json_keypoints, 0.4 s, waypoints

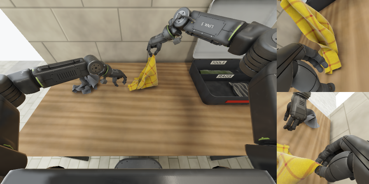R 636 -80 233, 9 3 -100, 26 96 5, 0, tips 13 36 103, 20 49 105, 6 48 105, -9 36 47, -18 35 43. L 546 109 94, 1 -3 -100, -53 85 -3, 30, tips 13 -18 104, 20 -61 105, 5 -61 105, -8 -34 55, -18 -32 50. Base. Head 0 52. Camera 130 1 548, 61 0 -79, 0 -100 0
{"right": {"points": [625.6, -84.4, 352.6, 633.6, -90.2, 232.6, 638.9, -70.8, 233.7], "thumb": [13.3, 35.5, 103.4], "index": [19.8, 48.8, 105.1], "middle": [5.7, 47.9, 104.8], "ring": [-8.6, 36.2, 46.8], "little": [-18.4, 35.1, 42.9]}, "left": {"points": [544.3, 111.8, 214.1, 532.4, 129.7, 93.4, 559.0, 87.6, 94.8], "thumb": [12.5, -18.4, 104.4], "index": [19.7, -60.9, 105.1], "middle": [5.4, -60.7, 105.0], "ring": [-8.4, -34.1, 55.2], "little": [-18.0, -32.5, 49.8]}, "base": [0.0, 0.0, 0.000], "head": [0.000, 0.907]}

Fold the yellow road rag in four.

{"right": {"points": [630.2, -96.4, 337.4, 639.4, -103.2, 217.5, 644.6, -83.9, 218.5], "thumb": [13.4, 41.0, 101.5], "index": [19.1, 44.6, 103.8], "middle": [5.2, 44.5, 103.6], "ring": [-8.7, 36.4, 46.4], "little": [-17.9, 34.3, 43.6]}, "left": {"points": [550.3, 93.7, 186.9, 538.0, 113.0, 66.4, 564.9, 70.5, 67.4], "thumb": [12.6, -17.8, 104.5], "index": [19.7, -61.3, 105.1], "middle": [5.5, -61.1, 105.0], "ring": [-8.4, -34.1, 54.7], "little": [-17.8, -32.4, 49.8]}, "base": [0.0, -0.2, 0.000]}
